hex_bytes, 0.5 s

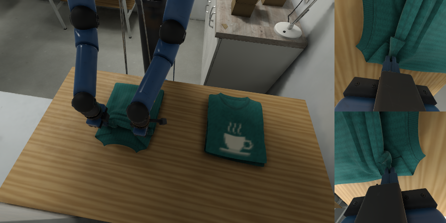R -270 746 368, 3 99 13, -19 13 -97, 4. L -80 745 330, 2 99 13, 18 -13 97, 5. Base. Camera 787, 3 86 51, 100 -3 0

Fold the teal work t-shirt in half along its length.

7FF83C808800800800FF17F37BC7F9800800800FFF800800800
